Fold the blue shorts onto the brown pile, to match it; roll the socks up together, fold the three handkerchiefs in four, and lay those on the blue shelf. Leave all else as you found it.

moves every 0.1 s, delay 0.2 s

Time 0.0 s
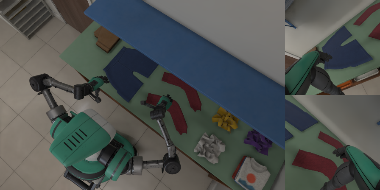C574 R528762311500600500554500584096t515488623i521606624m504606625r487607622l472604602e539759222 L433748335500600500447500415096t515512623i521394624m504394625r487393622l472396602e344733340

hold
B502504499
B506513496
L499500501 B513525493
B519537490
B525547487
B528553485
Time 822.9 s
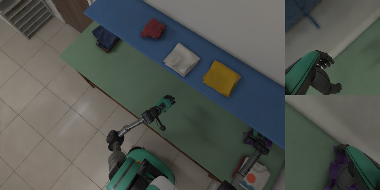C574 R686801265501600501565498576096t506476615i521619616m503622617r488620613l472617593e612754184 L540763310529593523428538441060t515491624i521416626m504416625r487415622l472413609e451784258

R484507511t516500501m502498501
R484507511t517500501m502497501
R484507510t516501501
R484507510t515501500
R484508510t513502500
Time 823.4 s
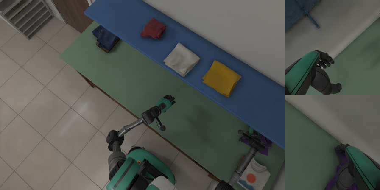C574 R679801269501600501565499576096t513474615i521619616m504620617r488620613l472617593e611757184 L540763310529593523428538441060t515491624i521416626m504416625r487415622l472413609e451784258

R484507511
R483507511
R484507511
R484507511
R484507511t509500500
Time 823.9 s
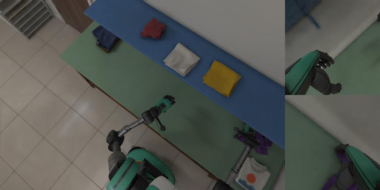C574 R673801273501600501565499576096t517475615i521619616m504620617r488620613l472617593e609759185 L540763310529593523428538441060t515491624i521416626m504416625r487415622l472413609e451784258

R484507510t508500500
R485507509t508500500
R487507508
R489507507t507501500
R491507506t507501500
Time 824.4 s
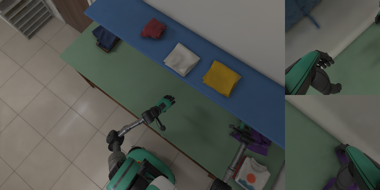C574 R667801277501600501565499576096t517474615i521619616m504620617r488620613l472617593e607761186 L540763310529593523428538441060t515491624i521416626m504416625r487415622l472413609e451784258

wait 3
Rt507501500
hold
hold
Rm502498501
hold
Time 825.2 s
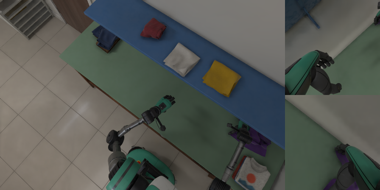C574 R665801279501600501565499576096t515474615i521619616m504620617r488620613l472617593e606761187 L540763310529593523428538441060t515491624i521416626m504416625r487415622l472413609e451784258

Rt507500500
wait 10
Rt507501501
hold
hold
Rm501499500
hold
hold
hold
hold
hold
hold
Rt508502500m501500501
hold
hold
hold
hold
hold
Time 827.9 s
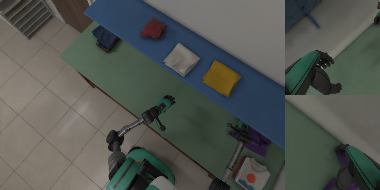C574 R664801279501600501565499576096t516475615i521619616m504620617r488620613l472617593e606761187 L540763310529593523428538441060t515491624i521416626m504416625r487415622l472413609e451784258

Rt507500500
Rm500498500
hold
Rt507500500
hold
Rm501499501
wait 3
Rt507501501
R496507502
R493507504
R489507507
R484507511501501500500
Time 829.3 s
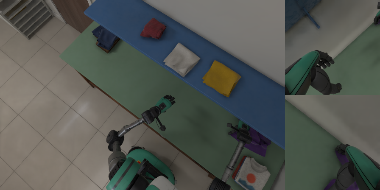C574 R664801279501600501565499576096t514474615i521619616m504619617r488620613l472617593e606761187 L540763310529593523428538441060t515491624i521416626m504416625r487415622l472413609e451784258

R481507513t509501500
R479507514
R480507514
R480507514
R479507513m502499500
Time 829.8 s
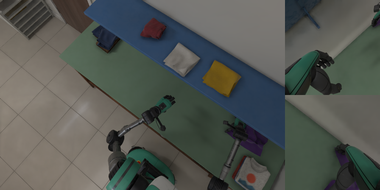C574 R658801284501600501565499576096t514474615i521619616m503620617r488620613l472617593e604762189 L540763310529593523428538441060t515491624i521416626m504416625r487415622l472413609e451784258

R479506513t509502500
R479506513
R479506513501501500500m502499501
R479507513t509500500
R479506513
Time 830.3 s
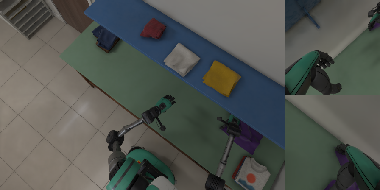C574 R649801290501600501565499576096t515476615i521619616m504620617r488620613l472617593e600762193 L540763310529593523428538441060t515491624i521416626m504416625r487415622l472413609e451784258

R479506513t509499500
R479506513t508499500
R479506512
R479506512
R479506512m501498501
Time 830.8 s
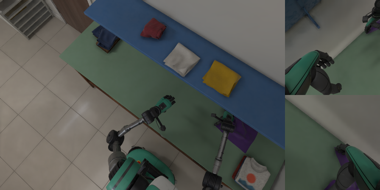C574 R640801296501600501565499576096t515474615i521619616m504620617r488620613l472617593e596762197 L540763310529593523428538441060t515491624i521416626m504416625r487415622l472413609e451784258

R478506511
R478506511
R478506511
R478506511
R479506511
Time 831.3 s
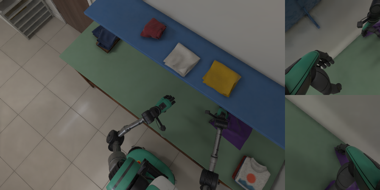C574 R631801301501600501565499576096t515474615i521619616m504620617r488620613l472617593e592761200 L540763310529593523428538441060t515491624i521416626m504416625r487415622l472413609e451784258

R478506511m501497501
R478506510
R478506510t507502500
R478506510
R477506510
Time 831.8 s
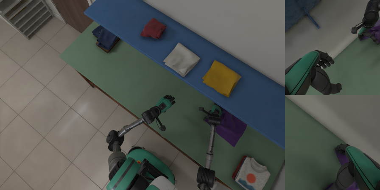C574 R622801306501600501565499576096t516474615i521619616m504620617r488620613l472617593e588760203 L540763310529593523428538441060t515491624i521416626m504416625r487415622l472413609e451784258

R478506510t508500500m502498501
R478506509
R480506508
R483506506t508499500m502498501
R486506505
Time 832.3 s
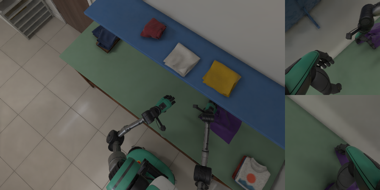C574 R612801310501600501565499576096t515475615i521619616m504620617r488620613l472617593e582758207 L540763310529593523428537441060t515491624i521416626m504416625r487415622l472413609e451784258

R490506504
hold
hold
Rt498500500m504497501
Rt497501500
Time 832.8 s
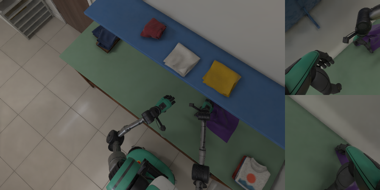C574 R608802312501600501565498576096t521474615i521619616m503620617r488620613l472617593e580757208 L540763310529593523428538441060t515491624i521416626m504416625r487415622l472413609e451784258

R498502500t495505503i500495504m502494504r500495503l500495504
R497497501t495512507i500490507m501489507r500489507l500490508
R497489501i500487508m500487508r500488507l500489508e505495500
R498479500500499501500t498510505i500492504m500486506r500489505l500491506e510492500
R502472497500499501500t499505503i500492503m500494503r500496502e514491498
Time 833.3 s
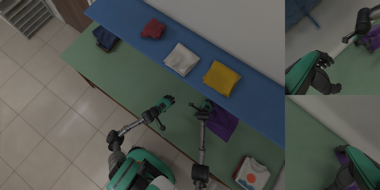C574 R607800313501600502566498575096t516479619i521613621m504616621r488613618l472610599e580757208 L540763310529593523428537441060t515491624i521416626m504416625r487415622l472413609e451784258

R503469493499498501500i500499501m500501500r500496501l500497502e517490496
R505474489498498501500t500507502i500497501m500500499r500496500l500498502e520492494
R506482487t500503501i500498501m500497500r500498500l500501500e521495492
R507489486498499501500t500504502m500497501l501500500e519499490
R508493485t500499500l500501499
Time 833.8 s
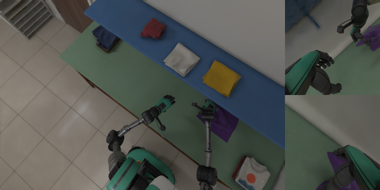C574 R608787310500600500564500577096t515490624i521602625m504606625r488603621l472602604e587753206 L540763310529593523428538441060t515491624i521416626m504416625r487415622l472413609e451784258

R509495483499499502500m500499500
R511496480499499502500
R512495477
R513497475498499501500
R515497474
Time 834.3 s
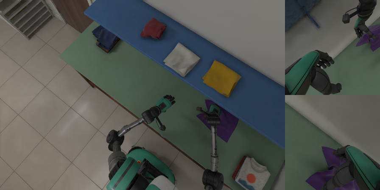C574 R613784301498600499563502578096t515490624i521603625m504603625r488604621l473599605e596756200 L540763310529593523428537441060t515491624i521416626m504416625r487415622l472413609e451784258

R516498472498499501500
R516498471
R515499472499499501500
R513500476
R510500482499500501500
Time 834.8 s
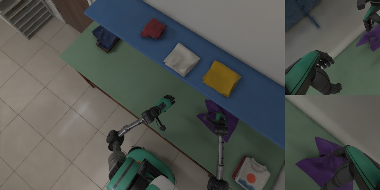C574 R620783286497600497562504579096t515490624i521603625m504603625r488604621l473599605e604762189 L540763310529593523428537441060t515491624i521416626m504416625r487415622l472413609e451784258

R506500489499500501500
R503499495
hold
hold
R500500500
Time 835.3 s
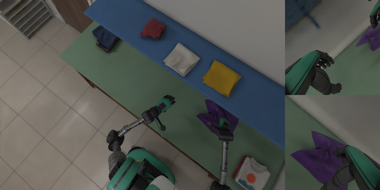C574 R624783280496600496561505579096t515490624i521603625m504603625r488604621l473599605e608764182 L540763310529593523428537441060t515491624i521416626m504416625r487415622l472413609e451784258

hold
Ri500501500
Rt500499500i500502499m500501500r500501500
Rt500498499i500503499m500502500r500502500l499504498
Rm500503500r500503500l499505497
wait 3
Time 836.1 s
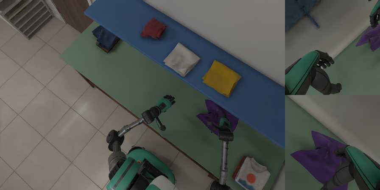C574 R624783280496600496561506579096t515488623i521606624m504605625r488606621l472602604e608764183 L540763310529593523428537441060t515491624i521416626m504416625r487415622l472413609e451784258

hold
R503500494t500509502i500495501m500495500r500494500l500495503 L507501499499500501500t500495500i500505500m500505500r500505500l501505500
R506500488499500500500t500514502i500490501m500489500r500489500l500490505 L515503498498499503500t500494500i500502500m500501500
R510501481499499501500t500514501i500488501m500488500r500488500l500489504 L525506496497498504500t500497500m500501500r500502500l500503500
R512500478i500488500m500488500r500488500l500491503 L531508494496497505500t500498500i500501500m500501500r500501500l500501500
R513501476499499501500i500488500m500488500r500487500l500492501 L534508493495497506500t501492500i500505500m500503500
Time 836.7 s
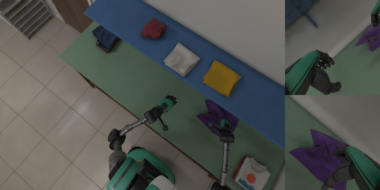C574 R625783277496600495561506579086t515497625i521598625m504598625r488598621l472594607e609764181 L544764310527594522428534440053t515487624i521418626m504418625r487419622l473417609e454784260

R512501476t500502498i500489500m500488500r500488500l500494500 L534509493495497506500t500498500i500501500m501500500
R511501478498499500500t500508500i500495500m500495500r500495500l500496500 L533510493495498505500t500493500i500504500m500502500
R510501479t500505500i500495500m500495500r500496500l500498500 L532511492495498505500t500504500i500499500m500501500
R509501481499499501500t500505500 L532511491495497506500
R509503482499499501500t500504500m500497500 L531511491495497506500t500505500
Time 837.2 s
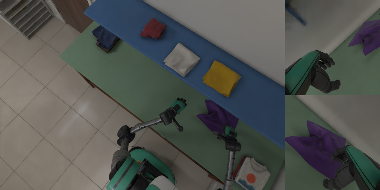C574 R632783264496600494559508580058t515510624i521582626m504583625r488583621l472583609e613767169 L562770305515598513428520434045t515481624i521422626m504420625r487419622l473418609e473781265

R509503483499499501500t500502500m500499500 L531512490495497505500
R508503484499499501500t500508500i500496500m500497500 L530513490494497505500
R507503485499499501500t500501500i500499500m500499500 L530514489494497505500
R506505486i500501500 L530514489494497505500
R507506487498500501500t500498500m500501500 L530515488494498506500e524487501
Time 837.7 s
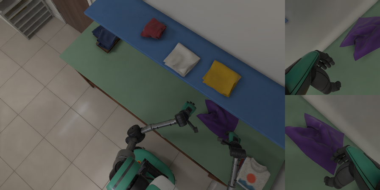C574 R636785256494600492558510581048t515515624i521578626m504579625r488581621l472582609e615768162 L576776300505600505430506429050t515486624i521420626m504420625r487419622l473418609e486778265

R506506488 L529516488494498506500e520481507
R505506490 L525515490495497505500e516481507
R503505492499499500500 L521513490495497504500e515484504
R502504494 L516509492496498502500e512488502
R502503496 L511507494498499502500e508491502
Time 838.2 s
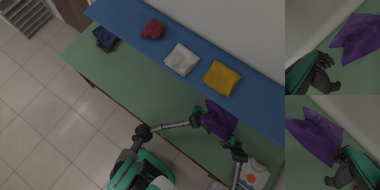C574 R638788250493599491558512581051t515514624i521579626m504579625r488581621l472582609e616769157 L590784294494600494434492426050t515486624i521420626m504420625r487419622l473418609e499771266

R501501498 L506504497499500501500
hold
L500499500
hold
R500500500
R500502500 L501502499500501500500
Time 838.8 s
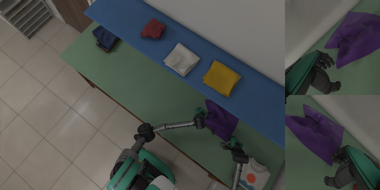C574 R639789248493599490557512581051t515514624i521579626m504579625r488581621l472582609e616769155 L594787292491599491435488425050t515486624i521420626m504420625r487419622l473418609e503766267

R500505500 L503506498500502499500
R499508500500501500500 L504510496500503499500
R499510500 L504513496500504499500
R499512500 L503515497500505500500
R500512500500501500500 L503515498500505500500
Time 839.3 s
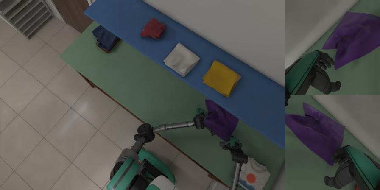C574 R639791248493599490558512581051t515514624i521579626m504579625r488581621l472582609e616770155 L596789291492599491432488427050t515486624i521420626m504420625r487419622l473418609e503767266

R500511500 L502513499
R500509500 L501511499
R500508499 L499509499
R500505500 L499507499
R500502500
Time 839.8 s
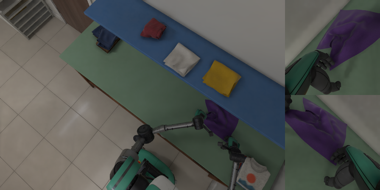C574 R639797248493599490558512580051t515514624i521579626m504579625r488581621l472582609e614772154 L597796290492599492429488431050t515486624i521420626m504420625r487419622l473418609e502770265

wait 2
R500502499 L500501500
hold
Ri500501500m500501500 L500502500
R500502500
L500503500
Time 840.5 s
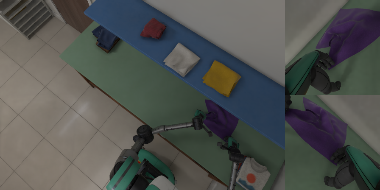C574 R639798248493599491558512580051t515514624i521579625m504579625r488581621l472582609e614772153 L597798290492599492429489431050t515486624i521421625m504421625r487419622l473418609e501771264

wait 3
R500503499 L499503499
R499502498 L497502497
R498502496 L495502493
R496502495499500501500 L493503490499499501500
R495502493 L491502488499498501500
R494502492i500497500 L490502487499498501500i500506499
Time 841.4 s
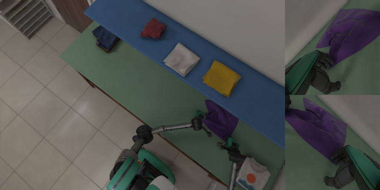C574 R639798248493599491558511580052t515514624i521581625m504580625r488581621l472582609e614772152 L596798289493599492429489431052t515486624i521417626m504421625r487419622l473418609e500772264

R494502492i500495500m500499500 L490502487499498501500i500507499
R494502492i500494500 L491501487499498501500i500507499
R494502492i500493500 L491500487499497502500i500506500
R494502492i500493500 L491500488
R494501492i500492500 L492500489499498501500i500502501
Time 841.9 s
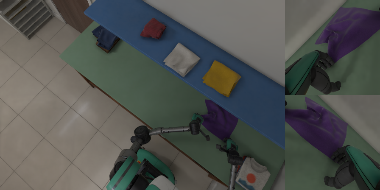C574 R636798245493599491559511580053t515514624i521584625m504580625r488581621l472582609e614773149 L591798283493599491431489428051t515486624i521420625m504421625r487419622l473418609e497775263

R494501492 L493501490499498501500
R495501493499500501500 L494501492499498501500
R497501495 L495502493i500502500
R498502497 L496502496500499501500
hold
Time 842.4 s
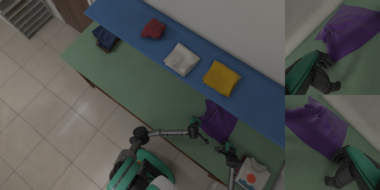C574 R633798241493599491558512580050t515514624i521578626m504579625r488581621l472582609e614773145 L587798278492599490435487425050t515486624i521421626m504421625r487419622l473418609e494778262

L499502499
Ri500497499
hold
Ri500498500 B496500500
Ri500501500 B485500501
Ri500502500 Li499505499 B470500501
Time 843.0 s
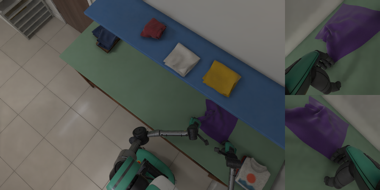C574 R633798241493599490558512580049t515514624i521576625m504580625r488581621l472582609e614773145 L587798277492599491435488425051t515486624i521419626m504421625r487419622l473418609e494778262

B456500501
B446500501
Ri500492501 Li500505500 B441500502
B441499501
Ri500493500 Li501498500 B447499501
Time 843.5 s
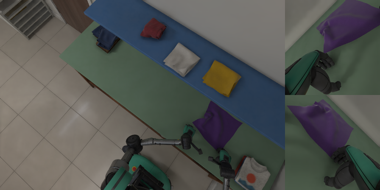C574 R619798223493599491558512580052t515514624i521582625m504579625r488581621l472582609e600773128 L572798259492599491436487425049t515486624i520424625m504420625r487419622l473418609e480778244

R500502499 Li501496500 B458500501
Ri500497500 B472500501
Ri500502500
Ri500503500
Ri500503500
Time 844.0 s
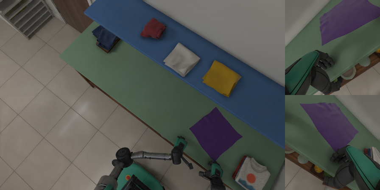C574 R607798208493599490558512581049t515514624i521576626m504579625r488581621l472582609e589774114 L560798244492599491436487424050t515486624i521421625m504421625r487419622l473418609e468778230

hold
Ri500505500 Li500497501m500498501
R500501500i500505500m500501500
Li499498501
hold
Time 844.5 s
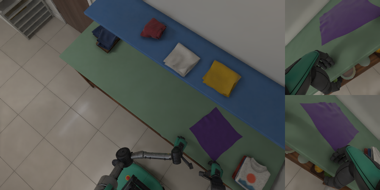C574 R607798209492599490558513581050t515514624i521578625m504579625r488581621l472582609e589773113 L560798245492599490436487424050t515486624i521421625m504420625r487419622l473418609e468778229

hold
R500499500i500504501 L500499500i500497500
R501495501 L501494501e500494506
R501491501 L502488502e501488511
R501489502i500499500 L503486504500501500500i500501500e502487511
R502489503500501500500 L505487506500502500500
R503493505500502500500i500498499 L509491511500503500500
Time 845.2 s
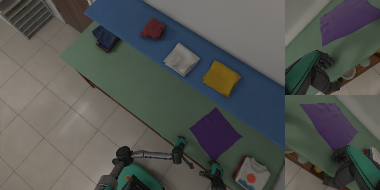C574 R607796209492599490558513581052t515514624i521582626m504580625r488581621l472582609e589773114 L561796245491599490436487424051t515486624i521419626m504420626r487419622l473418609e469776231

R504496507500503500500 L514494515500504500500
R505498509500503500500 L518497519500505499500
R506498510500503499500 L519498522500505499500
R506498510500502499500 L520498523500505499500
R506499510500502500500 L520498523501504499500
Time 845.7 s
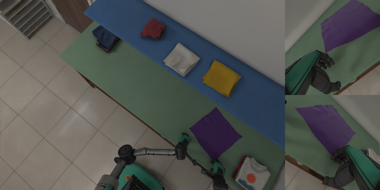C574 R610793212492599490561513578051t515514624i521580625m504580625r488581621l472582609e590772119 L567792252491599491431487429051t515486624i521420626m504420626r487419622l473418609e475769234

R507500510500503500500 L520499522501504499500
R506501510500503500500 L519501522501504500500
R506502510500503499500 L518504521501504500500
R505504510 L517507519501504499500
R503507507501502500500 L511510512
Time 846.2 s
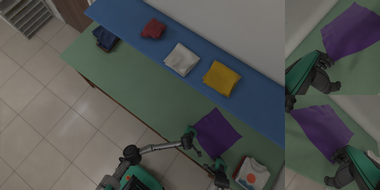C574 R613793217492599490564513576051t515514624i521580625m504580625r488581621l472582609e589771124 L577791263490599492426487434051t515486624i521420626m504420626r487419622l473418609e482762233

R502509503501501500500 L505512505500501499500
R501510500 L502513501
R500509500 L501511500
R499506500 L500506500
R499503500
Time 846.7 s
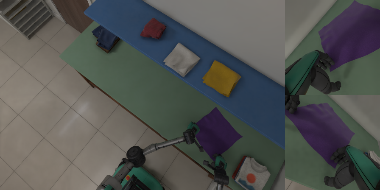C574 R614797220492599491566512574051t515514624i521580625m504580625r488581621l472582609e588772126 L582797268491599492423487437051t515486624i521420626m504420626r487419622l473418609e487759231

hold
Ri500500501
L500502500
Lm500500499
R500503500 L499503500i501500499
Ri501500500
L500503500
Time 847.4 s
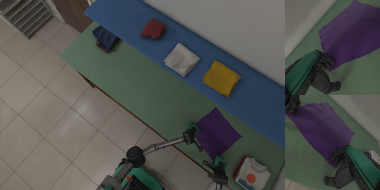C574 R614798220492599492566511574051t515514624i521579626m504580625r488581621l472582609e588772126 L582798268491599492423488437051t515486624i521420626m504420625r487419622l473418609e487759231

R499504499 L500503500i500501500
Lm500500501
Li500501501
hold
hold
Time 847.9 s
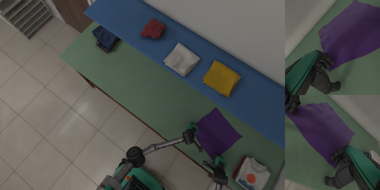C574 R614798220493599492566511574051t515514624i521579625m504580625r488581621l472582609e588773126 L582798268491599492423489437051t515486624i521420625m504421625r487419622l473418609e487760231

Ri501501500 L499504499
R499503499 L497504497
R498503498498499501500 L495504494499499502500
R497503497498499502500 L493504492i500502500
R496503497498499502500m500499501 L491503490499499502500i500504500
R496503496498499501500i500498500 L490503490499498502500i500506500
